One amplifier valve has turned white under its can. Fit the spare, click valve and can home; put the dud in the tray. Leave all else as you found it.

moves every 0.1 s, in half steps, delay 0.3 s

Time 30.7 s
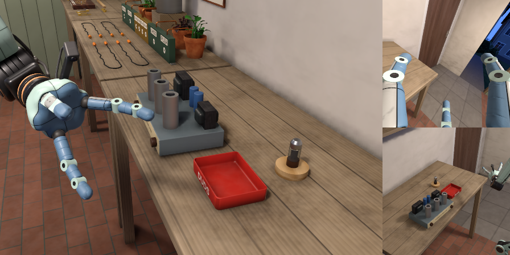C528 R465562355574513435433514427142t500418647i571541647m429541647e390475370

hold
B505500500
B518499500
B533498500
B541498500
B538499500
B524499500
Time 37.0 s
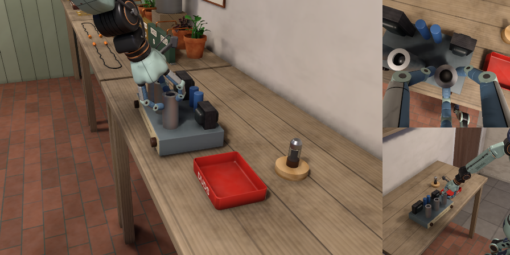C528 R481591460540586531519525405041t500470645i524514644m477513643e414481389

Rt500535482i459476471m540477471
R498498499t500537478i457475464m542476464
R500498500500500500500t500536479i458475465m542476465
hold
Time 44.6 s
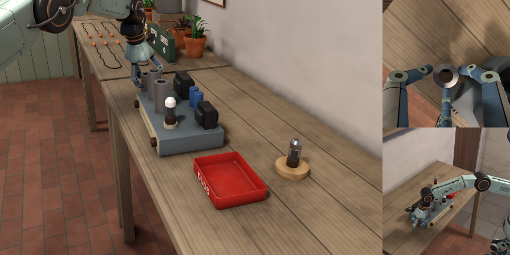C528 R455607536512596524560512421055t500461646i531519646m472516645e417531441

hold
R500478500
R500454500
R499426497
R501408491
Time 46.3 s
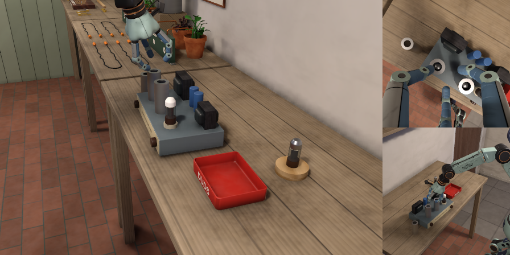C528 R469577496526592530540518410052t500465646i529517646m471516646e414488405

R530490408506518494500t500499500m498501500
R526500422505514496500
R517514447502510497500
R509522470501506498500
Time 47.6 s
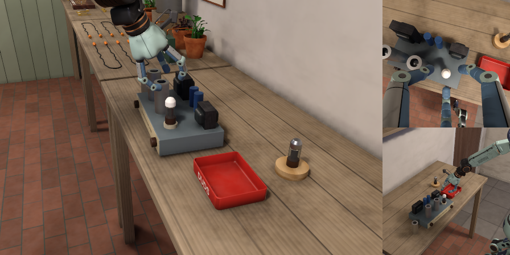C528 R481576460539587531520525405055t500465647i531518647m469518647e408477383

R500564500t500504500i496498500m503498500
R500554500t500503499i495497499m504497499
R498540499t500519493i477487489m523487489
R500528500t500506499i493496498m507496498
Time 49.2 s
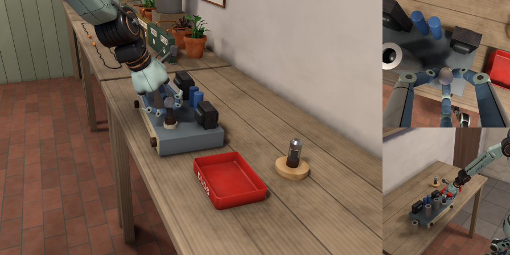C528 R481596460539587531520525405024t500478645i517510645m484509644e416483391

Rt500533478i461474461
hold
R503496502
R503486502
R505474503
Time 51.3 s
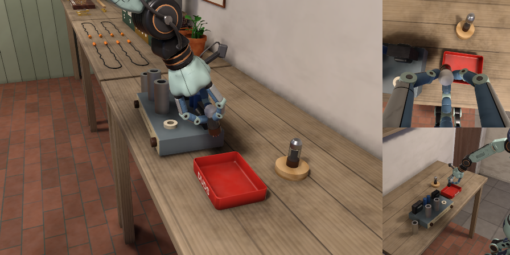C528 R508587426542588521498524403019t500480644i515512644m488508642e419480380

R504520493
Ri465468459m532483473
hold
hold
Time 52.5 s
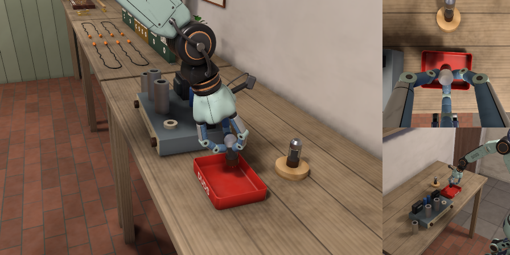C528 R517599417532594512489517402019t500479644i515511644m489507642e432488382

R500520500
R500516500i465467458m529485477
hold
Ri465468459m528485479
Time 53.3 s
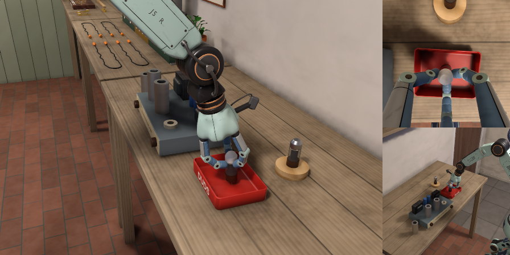C528 R518610417529595511488515402019t500478644i517509644m490507642e438494385

R500498500t500499500i501500500m499501500
Rt500497500i503501500m498502500
Rt500496500i504501500m496503500
Rm497502500
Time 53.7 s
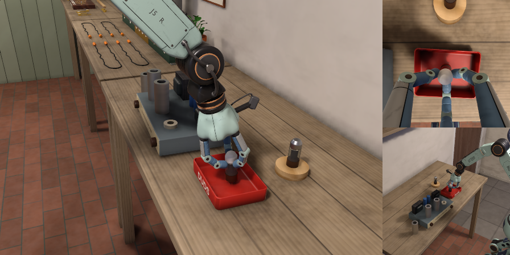C528 R518610417529595511488515402020t500477645i516510645m489507643e438494385

hold
Ri503503501m492504502
R500498500t500497501i505504501m490505503
R500482500i505504501m490505502
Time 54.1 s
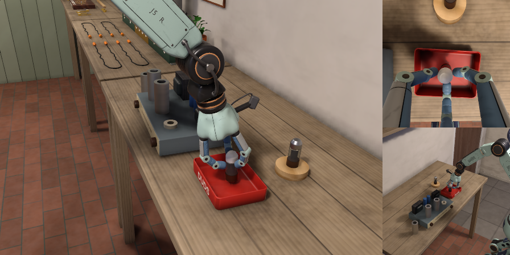C528 R518609417528595511488515402029t500473645i521511645m486510643e438494385

R502464501t500494501i506504501m491504502
R511440502
R523426508501500498500t500496501i504502501m495502501
R547432516502500497500i502501500
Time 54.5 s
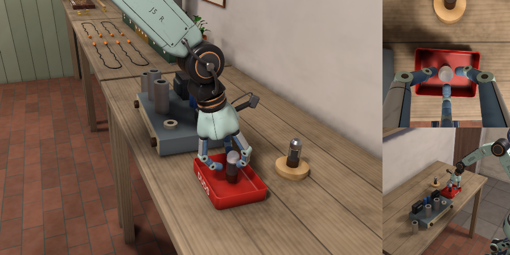C528 R518608417528595511488515402041t500470646i525514646m477514645e437493385

R570446523503500492500
R583462529504500490500
R587470531504502490500
R585474530504502490500
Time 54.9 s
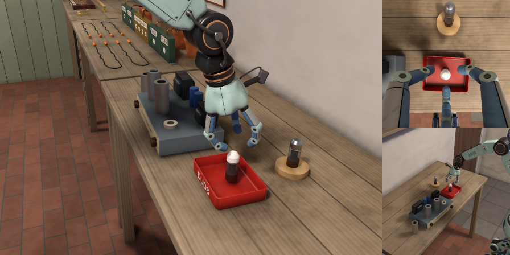C528 R523594419530595512489516402052t500465647i530517647m471517647e435491383

R582478528505500492500
R577486525505500492500
R566496523503500492500
R544512516502500494500
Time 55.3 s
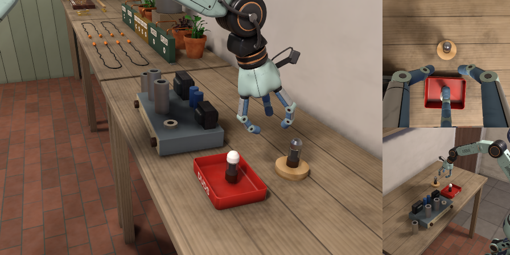C528 R542587425536592514489519402053t500465647i530517646m470517647e443499386

R522522509
R508516503502500497500
hold
hold
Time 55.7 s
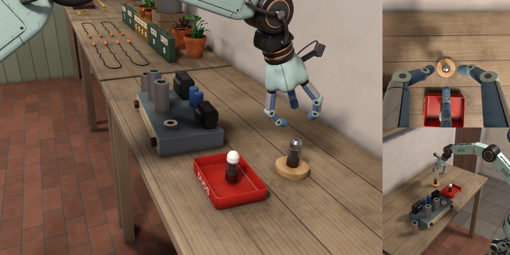C528 R555586430540591516490521403053t500465647i530517646m470517647e452509389

hold
R502514501
R502532501t500501500i499500500m501499500
R503552502t500506498i494496498m507496498
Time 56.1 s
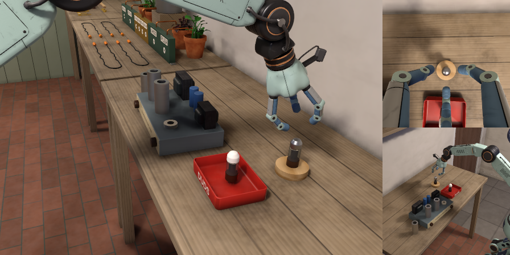C528 R556588431541590516490522403053t500465647i530517646m470517647e452510389

R503564502t500505500i496498500m504498500
R502564501t500504500i497498500m504498500
R500556500t500505499i494497499m506496499
R500540500t500519492i476486488m524486488
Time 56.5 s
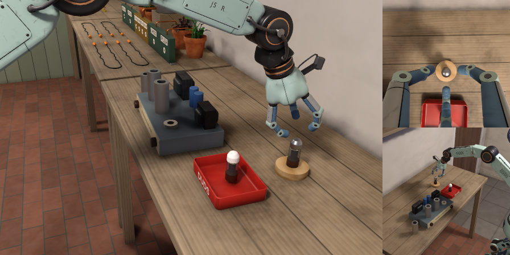C528 R557594431541590516490522403049t500467646i528516646m472516646e454513390

R500528500t500506499i493496498m507496498
R500514500t500494502i507504503m493504503
Rt500493503i508506504m489506505
Ri507504503
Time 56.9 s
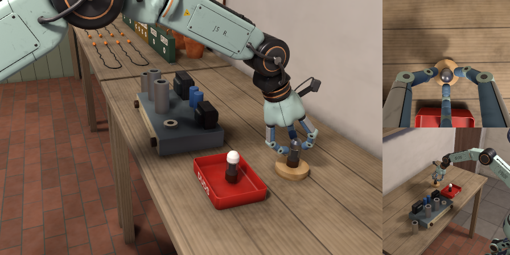C528 R557606431541590516490522403026t500477644i518511643m483510643e456517391

Rt500504501i497498501m504498501
Rt500512500i490494500m511494500
Rt500508499i494496499m506497499
Rt500512495i485491493m515492493
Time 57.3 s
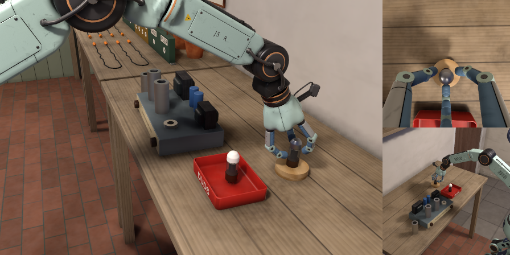C528 R557608431541590516490522403041t500471647i525515647m475514647e457518391

Rt500523487i471483480m528484480
Rt500532478i461477465m538478466
Rt500533478i460476464m538478465
hold
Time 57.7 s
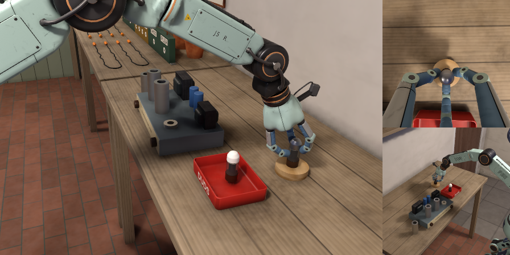C528 R557608431541590516490522403025t500480646i519511647m483510646e457518391

Rt500531479
hold
hold
R500486500
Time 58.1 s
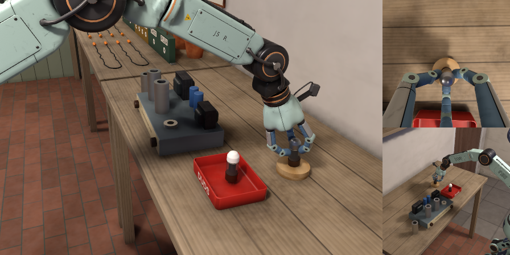C528 R557608431541590516490522403021t500482645i517511645m485509645e457518391

R500468500
R500448500
R494434501
R472428511500498500500t500531480i462474465
R448426522500494500500
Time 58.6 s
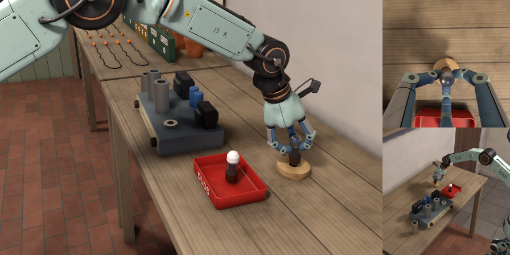C528 R557605431541590516490522403021t500482645i517511645m485509645e456517391

R427442529500492500500
R412458534500490500500t500532478i460474462m539478463
R407470536500490500500t500534476i459473459m540477460
R405472537500490500500
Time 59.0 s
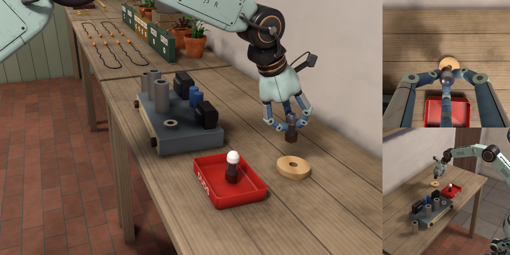C528 R552590433541590517492522403021t500482645i517511645m485509645e449507390

R405472537499490502500
R405472537501490503500
R404472539502490501500
R403472538500488500500
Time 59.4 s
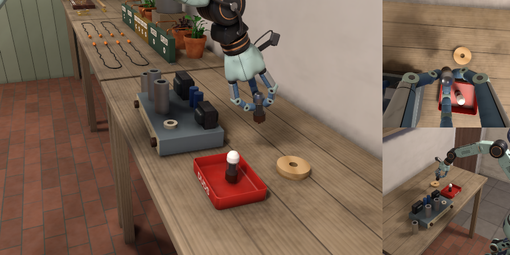C528 R532582441540589520500522403021t500482645i517511645m485509645e435493389

R405472537500488500500
R405472537499490502500
R405476537499490502500
R408486537499490502500
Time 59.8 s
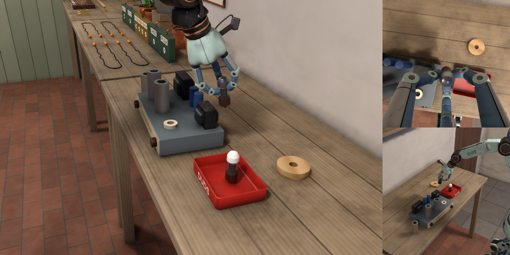C528 R511576449539589524507523403021t500482645i517511645m485509645e422484387

R420516532496490507500
R437548529491492511500
R465574518488496511500
R487582509486500510500
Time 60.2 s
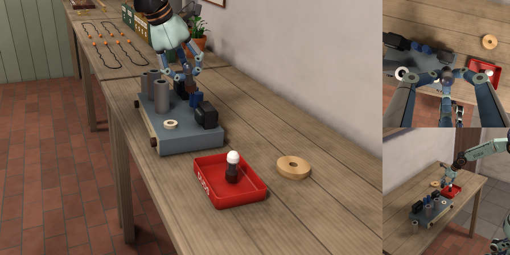C528 R490571457537589526515522404021t500482645i517511645m485509645e411479384

R498568503489500510500
R499546502493500507500
R500522500
hold
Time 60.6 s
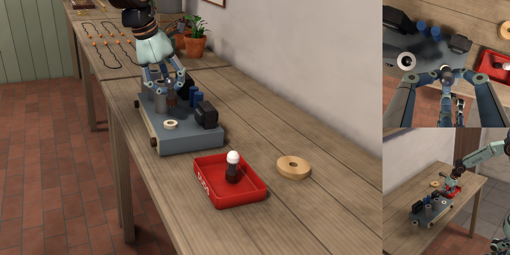C528 R481585461530593519517515402021t500482645i517511645m485509645e415482391

Ri459472458
hold
hold
R498504499
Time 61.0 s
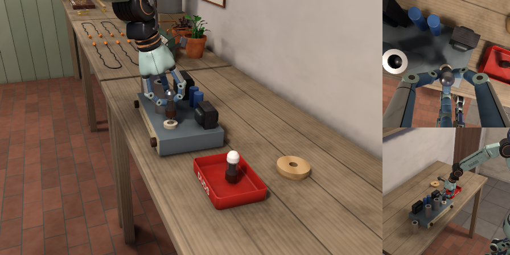C528 R481591461527595516516512402021t500482645i517511645m485509645e417484394

R498510499502500501500
R500512500
R503512499502500501500
R500510500
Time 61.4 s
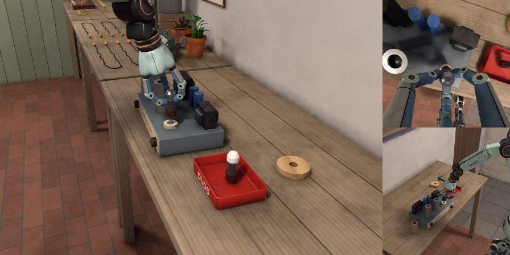C528 R481591461527595516516512402021t500482645i518510645m486509645e417484394

R500510500
R500510500
R500512500
R500514500
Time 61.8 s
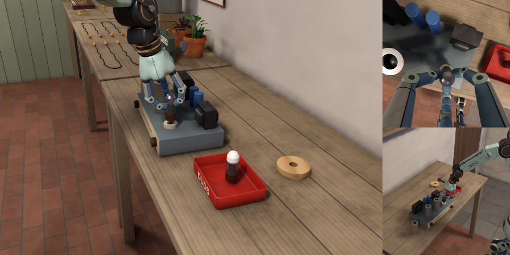C528 R481594461526595517516514402021t500482645i518510645m486509645e418485395

R500516500
R501520498
R501522498
R501526498
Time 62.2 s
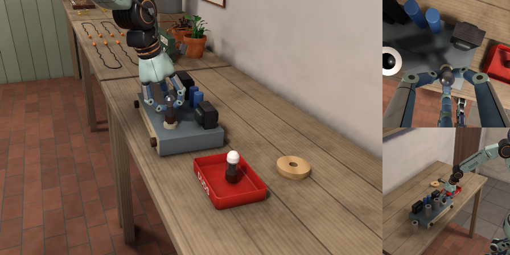C528 R481595461526595518516514402021t500482645i518510645m486509645e419485395

R501528498t500535475i457476459m539476460
R499526497
hold
R499526497
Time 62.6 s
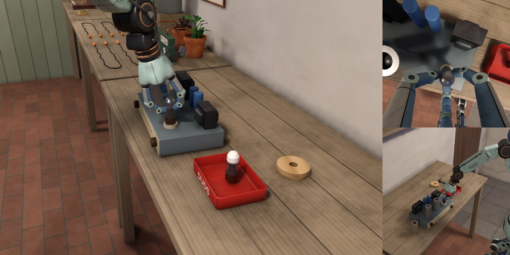C528 R481597461527595518516514402021t500482645i518509645m486509644e419486396

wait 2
R501518498
R501508498
R501502498
R501496498
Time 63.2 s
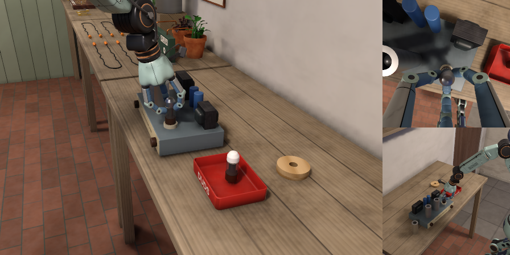C528 R481597461527595518516514402021t500482645i519510645m487509644e419486396

hold
R500496500500500500500
hold
hold
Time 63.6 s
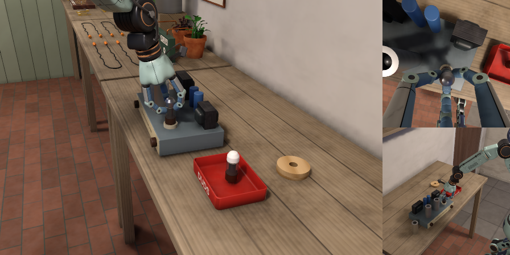C528 R481597461526595517516514402021t500482645i518510645m486509645e419486395

R498498499t500519490i475485484m524486483
R500500500t500499500i499500500m501500500
Rt500498500i501501500m498501500
Rt500496500i503502500m497502500
Rt500492500i506503500m491505500
Rt500490501i507504500m490505501
Rt500494501i505502500
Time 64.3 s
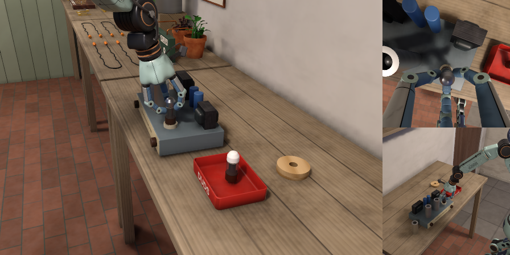C528 R481596461526595518516514402025t500480645i520512646m484510646e419486395

R498498499t500496501i503502501m495502501
R498482499
R499460502t500495500i504502500m496502500
R495436516500496500500t500496500
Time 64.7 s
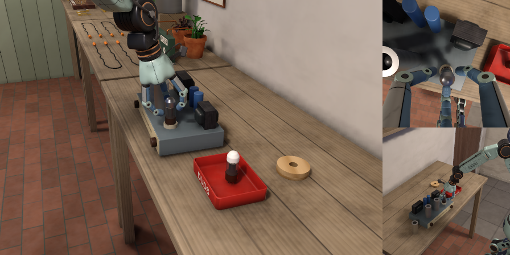C528 R481596461526595518516514402043t500470646i526515646m475515646e419486396

R489426536501494498500t500496500i504502500m496502500
R480444561503488499500
R473468584504484498500t500497500i502501500m497502500
R470486597504482498500t500498500m498501500
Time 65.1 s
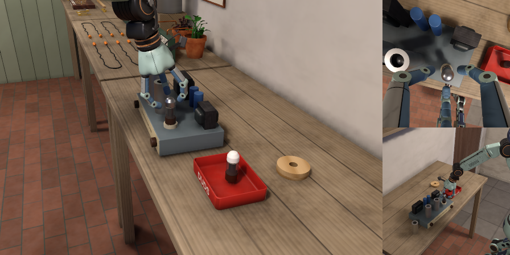C528 R480588462526595518517514402051t500466646i529517646m471517647e417484393

R468490603506480499500t500498500i502501500m498501500
R466492602507480497500
R467494600507480497500t500498500i502501500m498501500
R466494602507480497500
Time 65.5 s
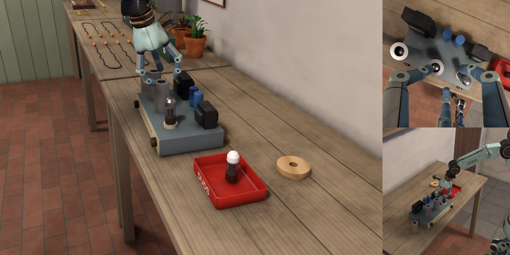C528 R475580479525594523528515405058t500463646i532518647m468519647e415485398

R467494605507480497500t500498500i502501500m498501500
R466494602507480497500
R466494602507480497500t500498500i502501500m498501500
R469494598507482497500
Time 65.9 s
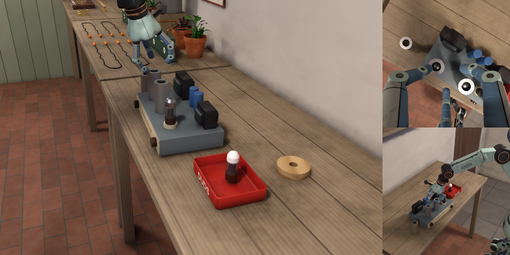C528 R467578501523593530542518411062t500461646i533519647m466519647e416492409

R472500593506482499500
R476524579506484499500i501501500
R481546559504488498500
R489548533
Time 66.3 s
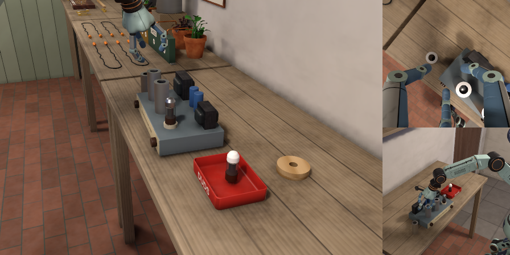C528 R460577523520591536555520419066t500459646i535520646m465520647e415502422

R497540512503498499500
R501522503
R501508498
hold
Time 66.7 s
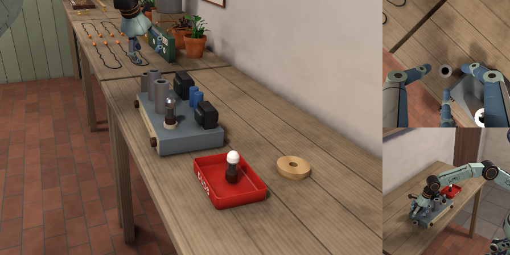C528 R456584537517590539562521424067t500458646i536521646m464521647e415512431

hold
R500514500
R499532502i499499500m501500500
R499552502t500506500i493496499m508496499
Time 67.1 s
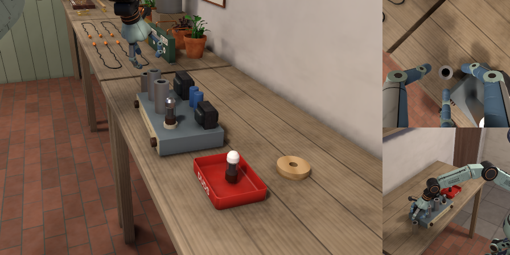C528 R456587537517590540562522425067t500458646i536521646m464521647e415513432

R499564502t500504500i496498500m504498500
R500564500t500504500i497498500m503498500
R500556500t500507499i491495498m508495498
R500540500t500501500i499500500m501499500
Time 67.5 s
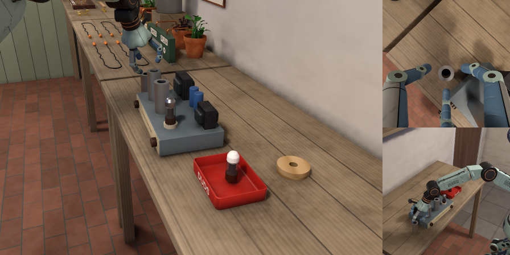C528 R456594537517590540562522425063t500460646i534520646m466520646e416515433

R500528500t500509498i488493497m512493497
R500514500t500498501i503502501m497502501
hold
Rt500495501i507503502m492504502
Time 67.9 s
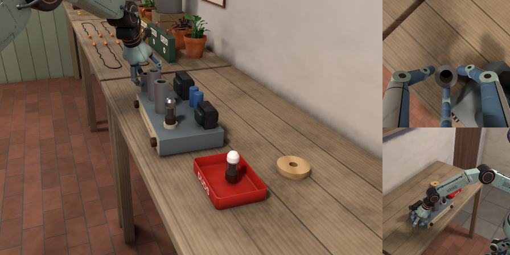C528 R456606537517590540562522424049t500466646i527516645m473516645e417519435

Rt500511500i502501501m506496501
Rt500506498i493496498m507496498
Rt500515495i479488492m520489492
Rt500521490i468482484m528484484
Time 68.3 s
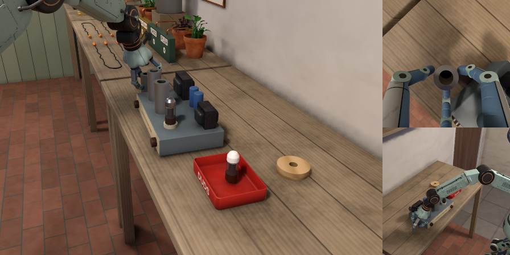C528 R456607537517590540562522425053t500465647i530517646m470517646e417520435

Rt500524490i471483485m527484485
Rm526486486
Ri474482486
Ri474481485m526486485
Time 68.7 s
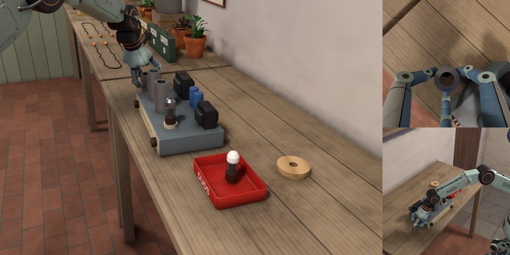C528 R456607537517590540562522425038t500473645i524515645m478512645e417520435

hold
R500490500
R500472500
R500446500
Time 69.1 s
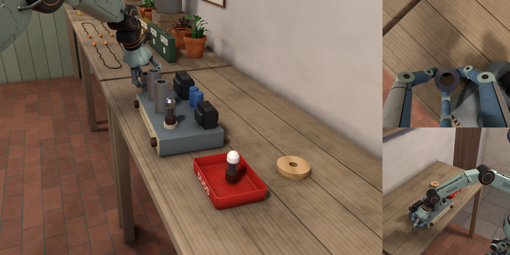C528 R456607537517590540562522425037t500474645i524515645m478512645e417520435

R500422500
R500406500
R500398500i474480484
R502398494
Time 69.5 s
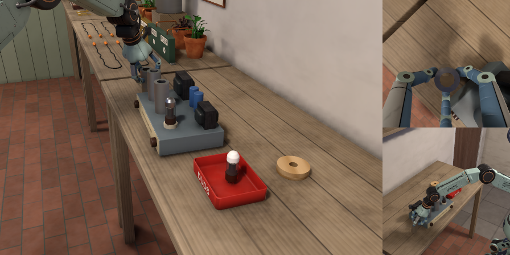C528 R456601537517590540562522425037t500474645i524515645m478512645e416517434

R505400484499502502500
R512414463497508501500
R521438433497514501500t500523489m524485486
R528464414497516501500
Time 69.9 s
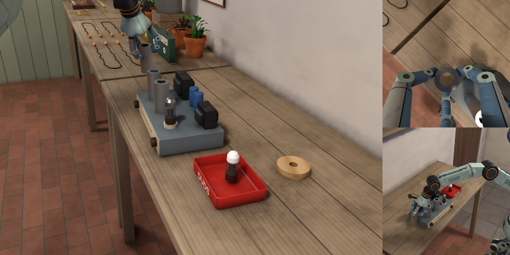C528 R456580537517590540562522425037t500473645i524514645m479512645e415511431

R531486406496518502500
R531498402496518502500
R531502402494518501500i474479484
R531502402493520503500
